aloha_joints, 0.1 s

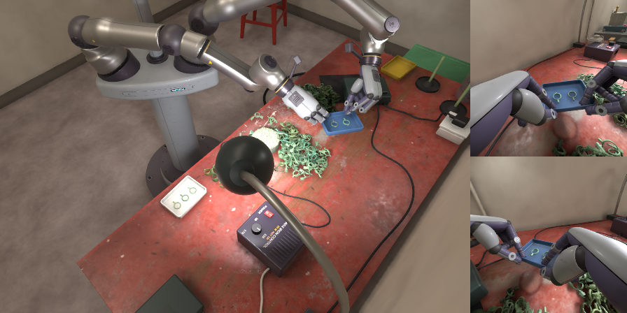R joints -62 96 43 -98 15 146, 393 575 72, -7 67 -74, 96 25 13, 0, tips 18 39 136, 23 57 137, 6 34 89, -11 29 78. L joints 62 39 62 43 60 -60, 386 662 70, 15 -48 -87, -96 -28 -1, 0, tips 17 -41 138, 23 -55 138, 5 -34 89, -11 -28 77. Camera 1075 261 817, -60 1 -80, 9 99 -6
[1.076, 0.687, 1.087, 0.758, 1.045, -1.041, 0.00, 0.017, -0.041, 0.138, 0.023, -0.055, 0.138, 0.005, -0.034, 0.089, -0.011, -0.028, 0.077, -1.090, 1.680, 0.759, -1.711, 0.253, 2.553, 0.00, 0.018, 0.039, 0.136, 0.023, 0.057, 0.137, 0.006, 0.034, 0.089, -0.011, 0.029, 0.078]

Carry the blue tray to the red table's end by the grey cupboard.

[1.023, 0.647, 1.121, 0.739, 1.040, -1.014, 0.00, 0.016, -0.049, 0.136, 0.022, -0.048, 0.136, 0.005, -0.033, 0.087, -0.011, -0.029, 0.077, -1.061, 1.578, 0.908, -1.863, 0.279, 2.701, 0.00, 0.017, 0.043, 0.136, 0.023, 0.054, 0.136, 0.005, 0.034, 0.088, -0.011, 0.029, 0.079]
